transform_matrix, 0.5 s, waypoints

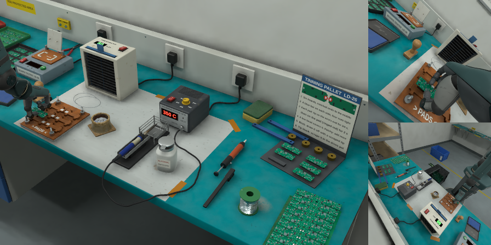R 416 196 39, -2 4 -100, 92 39 0, 9, tips 18 29 107, 18 63 108, 7 44 67. Base. Camera 143 -1094 917, 44 67 -60, 84 -55 0
matrix: -0.394 0.919 -0.018 0.416 0.918 0.395 0.037 0.196 0.042 -0.002 -0.999 0.039; gripper: 0.009; thumb: 0.018 0.029 0.107; index: 0.018 0.063 0.108; middle: 0.007 0.044 0.067
base: 0.000 0.000 0.000

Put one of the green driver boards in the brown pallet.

matrix: -0.391 0.920 0.026 0.409 0.919 0.389 0.061 0.191 0.046 0.048 -0.998 0.020; gripper: 0.008; thumb: 0.017 0.030 0.106; index: 0.018 0.061 0.107; middle: 0.007 0.043 0.067
